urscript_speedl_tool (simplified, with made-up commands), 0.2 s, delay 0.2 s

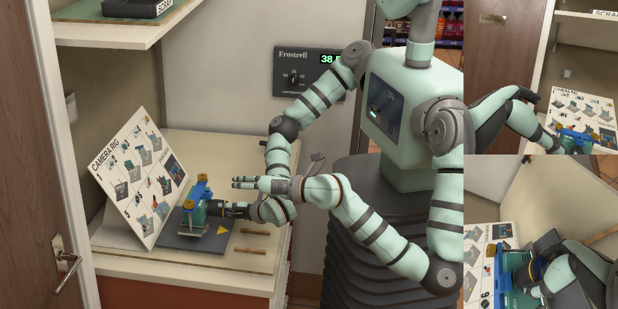R -36 850 1243, -98 0 20, 13 76 63, 45, tips 13 10 105, 18 68 106, 3 68 106. L 48 658 1073, -43 45 79, 90 25 35, 81, tips 13 10 103, 18 -89 104, 3 -89 105. Base. Camera 952, 0 48 88, 100 1 0

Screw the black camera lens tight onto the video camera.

right: speedl(in_tool([0.000, -0.001, 0.002, 0.01, 0.01, 1.84]), a=5)
right: rq_move(167)
right: set_thumb([0.004, 0.054, -0.016])
right: set_index([-0.005, -0.036, -0.009])
right: set_middle([0.000, -0.014, -0.007])
left: speedl(in_tool([0.001, 0.000, 0.002, 0.00, 0.00, 0.00]), a=5)
left: rq_move(0)
left: set_thumb([0.000, 0.000, 0.000])
left: set_index([0.000, 0.000, 0.000])
left: set_middle([0.000, 0.000, 0.000])
set_base([0.000, 0.000, 0.00])
